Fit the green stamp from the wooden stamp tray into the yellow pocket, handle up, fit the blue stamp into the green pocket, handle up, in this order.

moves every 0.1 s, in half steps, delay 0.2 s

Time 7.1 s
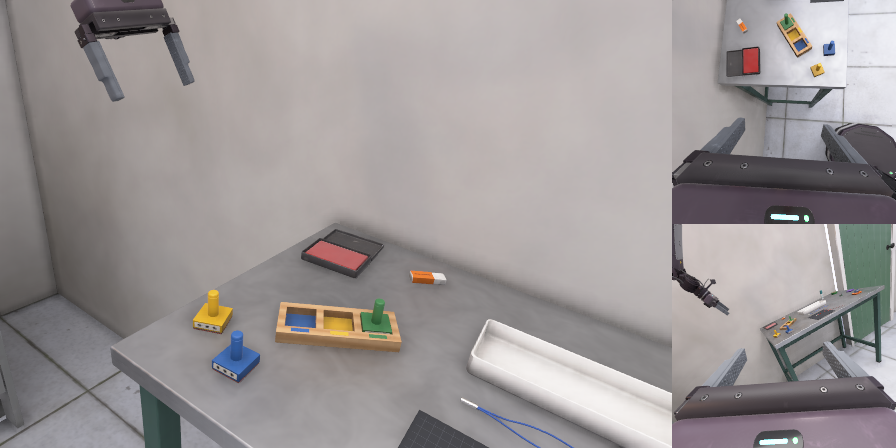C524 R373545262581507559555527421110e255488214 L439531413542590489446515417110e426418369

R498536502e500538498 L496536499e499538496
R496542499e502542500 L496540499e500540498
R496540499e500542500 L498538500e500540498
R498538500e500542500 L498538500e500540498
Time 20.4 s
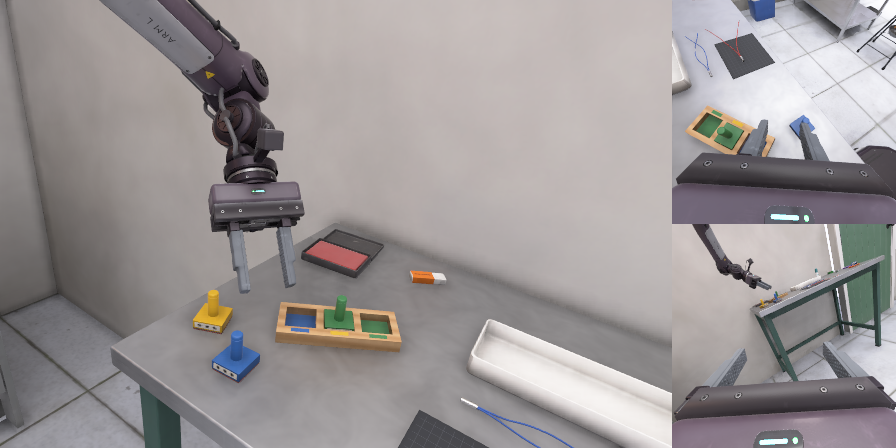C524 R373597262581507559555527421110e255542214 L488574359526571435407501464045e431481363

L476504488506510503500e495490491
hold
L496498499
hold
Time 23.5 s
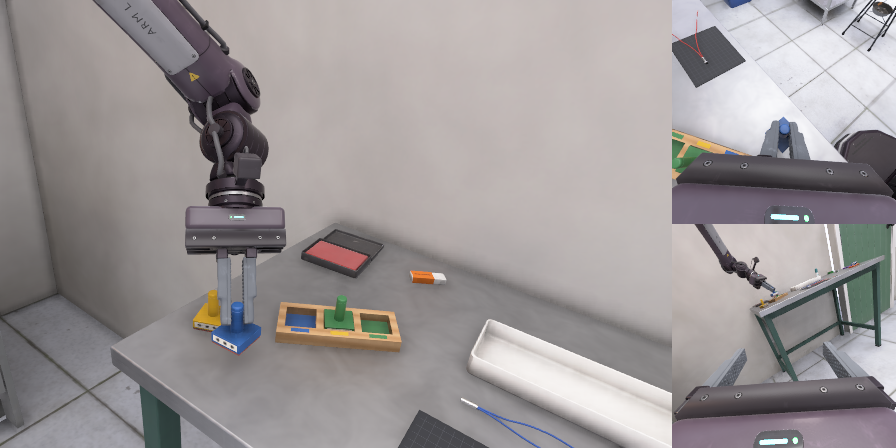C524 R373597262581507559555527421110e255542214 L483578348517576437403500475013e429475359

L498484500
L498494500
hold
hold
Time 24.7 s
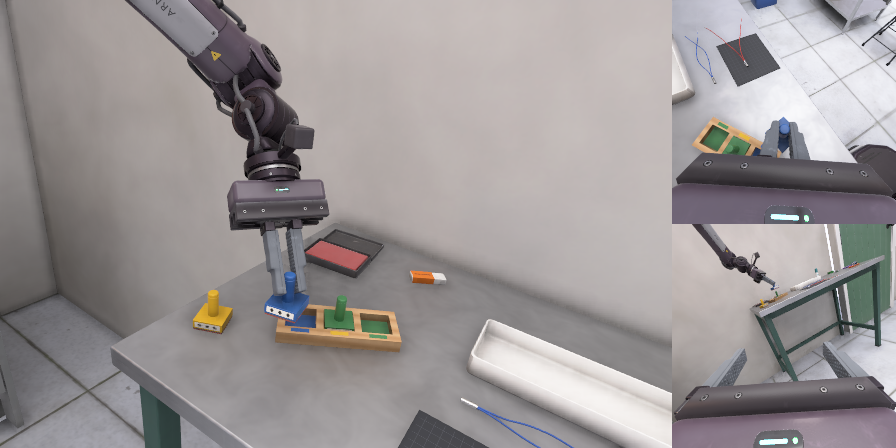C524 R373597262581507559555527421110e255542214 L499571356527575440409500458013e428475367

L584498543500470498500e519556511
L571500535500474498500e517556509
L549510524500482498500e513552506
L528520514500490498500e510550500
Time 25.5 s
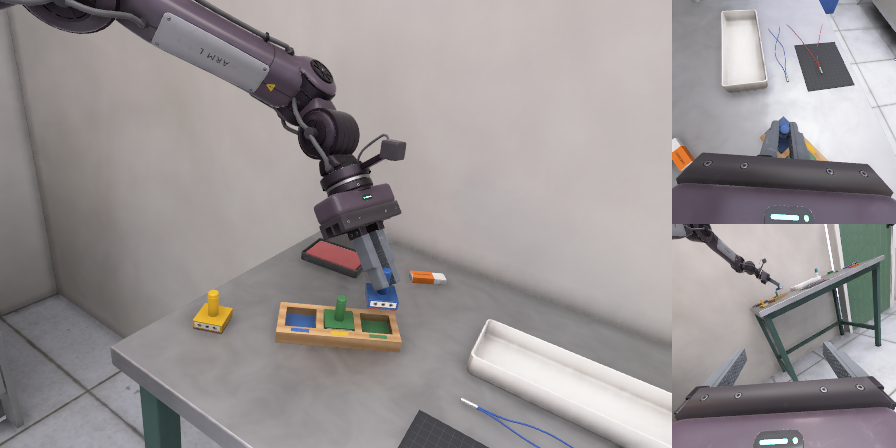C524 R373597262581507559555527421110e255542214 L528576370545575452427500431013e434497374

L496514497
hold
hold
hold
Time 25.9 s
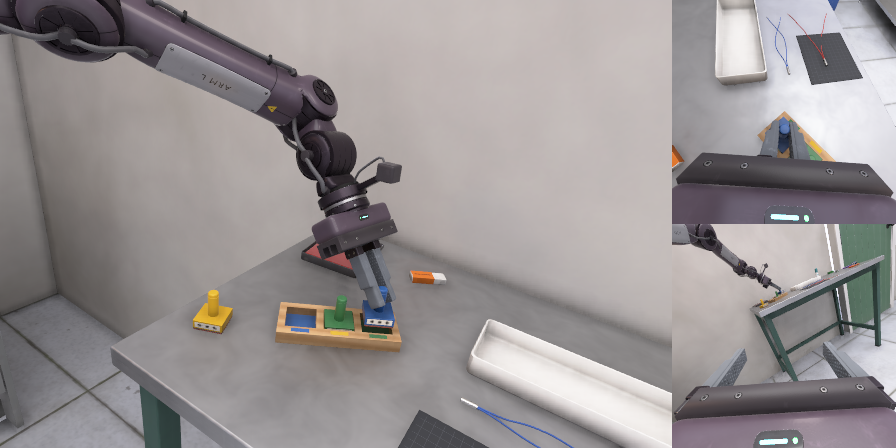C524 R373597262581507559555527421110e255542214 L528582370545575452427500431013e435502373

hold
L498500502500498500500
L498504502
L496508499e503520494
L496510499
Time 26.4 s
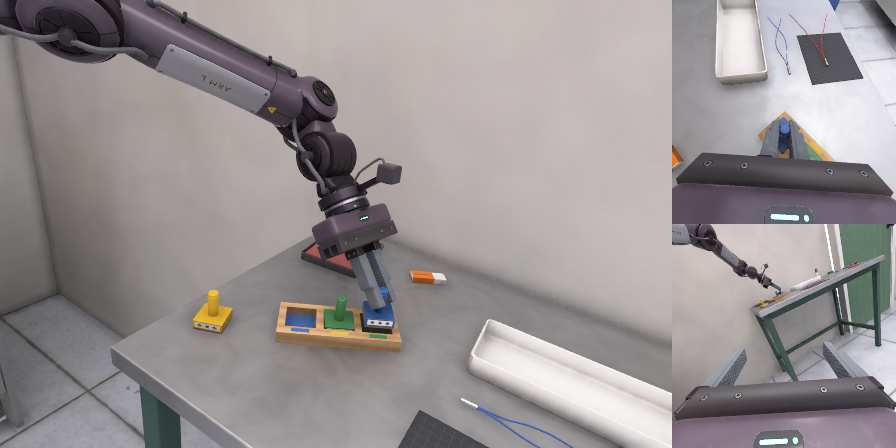C524 R373597262581507559555527421110e255542214 L528583370545575452428500431013e435503373

L496512497
L496512499
L498510500
L498506500e502520498
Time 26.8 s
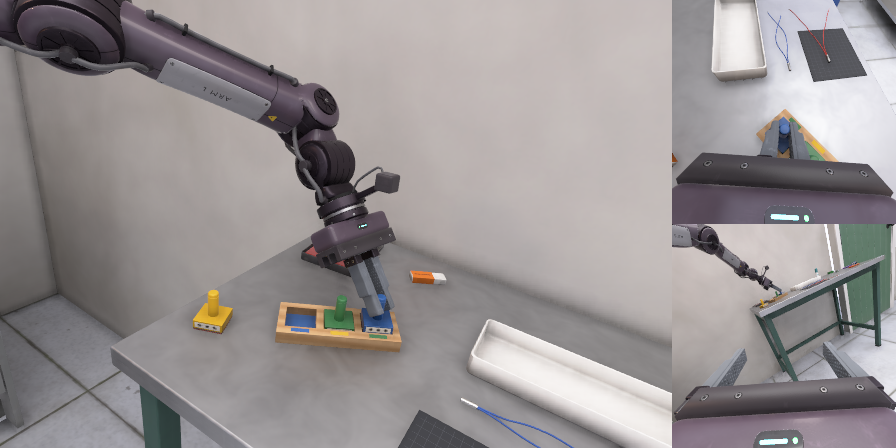C524 R373597262581507559555527421110e255542214 L528586370545575452428500431013e435506372

L496502499
hold
hold
hold
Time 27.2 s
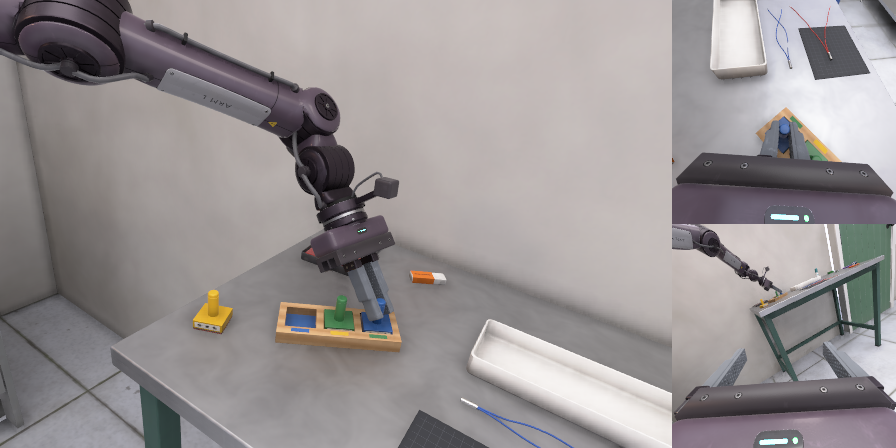C524 R373597262581507559555527421110e255542214 L528587370546575453428500431013e435508372

L496500499500500500510
L496500499500500500509
hold
hold
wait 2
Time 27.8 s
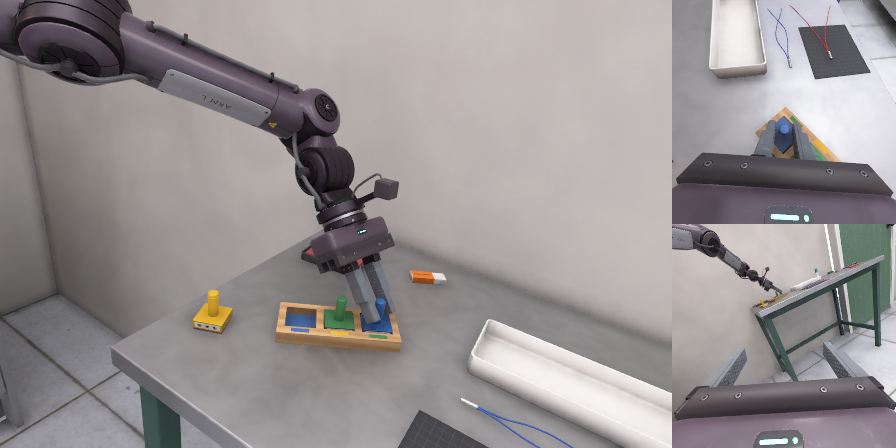C524 R373597262581507559555527421110e255542214 L528588370545576453428500431023e435508372

L494488501
L491474505
L489458508e502478486
L484444512
L482434511500500500540
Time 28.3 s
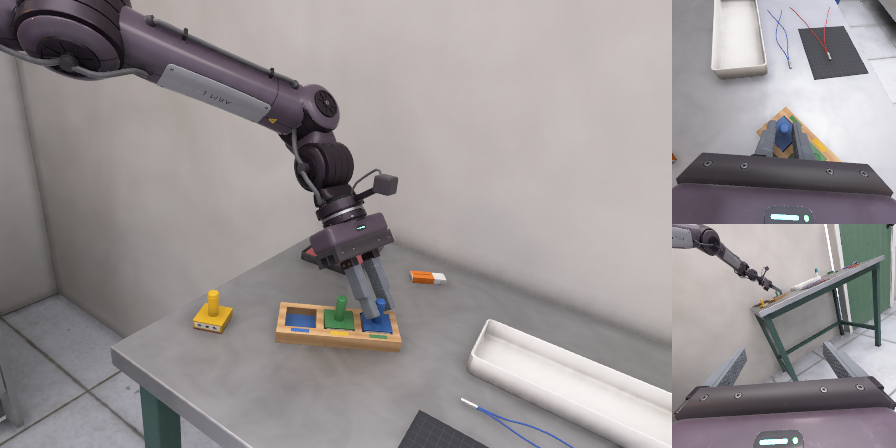C524 R373597262581507559555527421110e255542214 L528585371545575453428500431022e435506371

L479426517500500500540
L477424519500502500540
L479430519500500500540
L483442516500500500540
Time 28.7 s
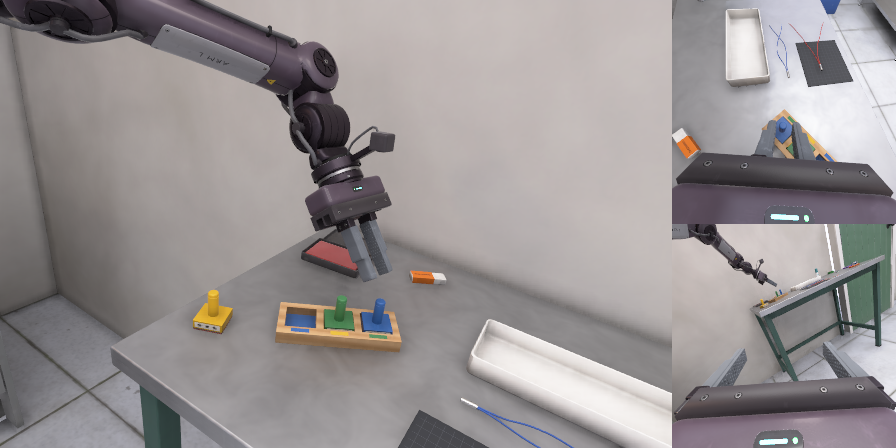C524 R373597262581507559555527421110e255542214 L524571374546575453428500431022e435496368

L486458510500500500540e490468511
L491476505500500500540e492478511
L494488501500500500540e499494506
L496496499500500500540e500498502
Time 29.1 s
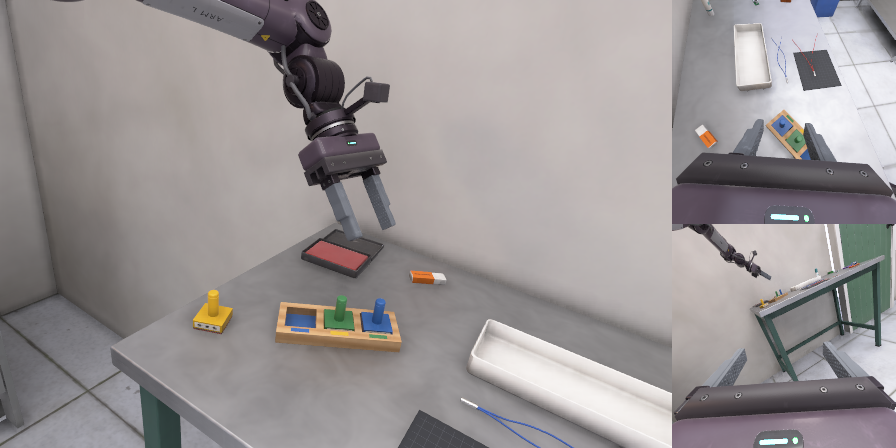C524 R373597262581507559555527421110e255542214 L521559377546575453428500431062e433487368

L498498500500500500540e500502502
L498498500500500500539
L496498499
hold
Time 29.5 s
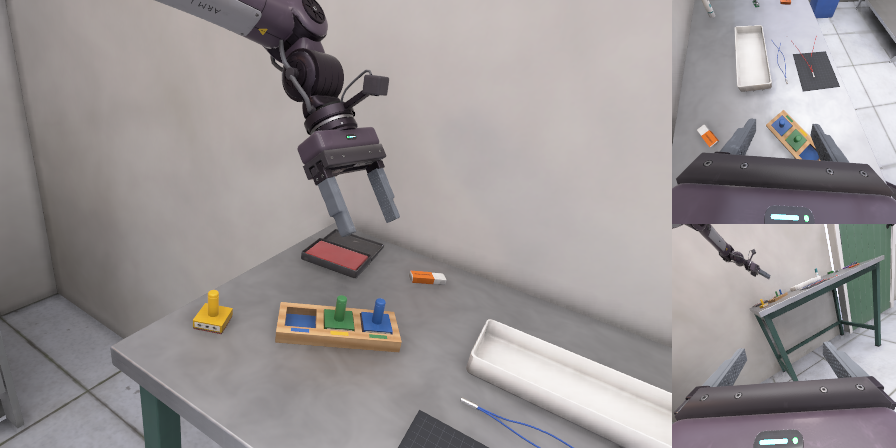C524 R373597262581507559555527421110e255542214 L521558378546575453428500431086e432486369

hold
hold
hold
hold
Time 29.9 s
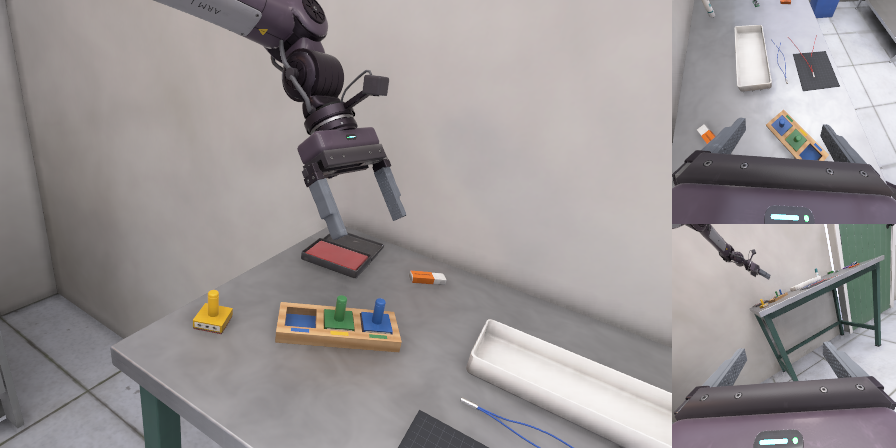C524 R373597262581507559555527421110e255542214 L521558378545575453428500431110e432486369

hold
hold
hold
hold
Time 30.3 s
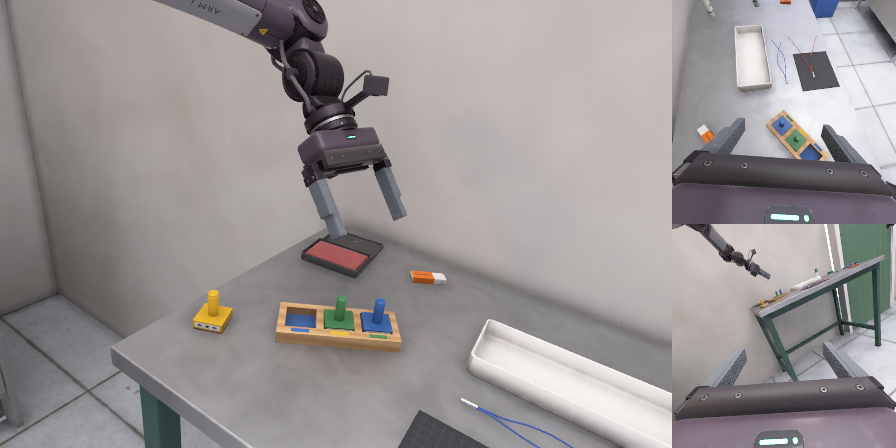C524 R373597262581507559555527421110e255542214 L521558378545575453428500431110e432486369

hold
hold
hold
hold
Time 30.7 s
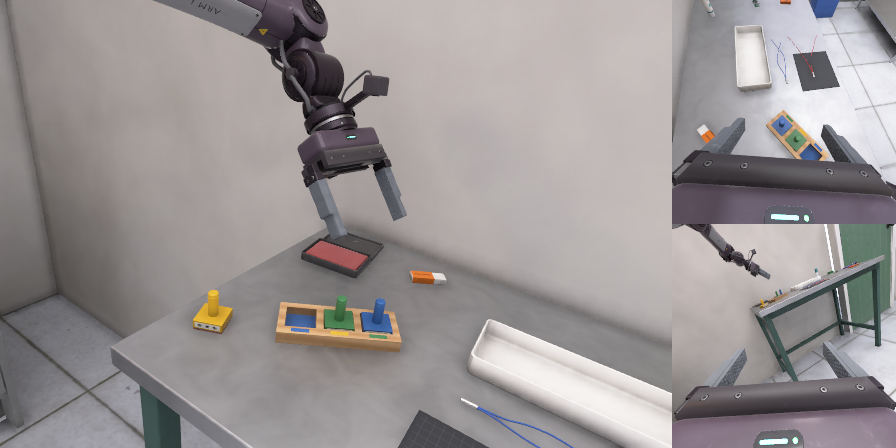C524 R373597262581507559555527421110e255542214 L521558378545575453428500431110e432486369

done
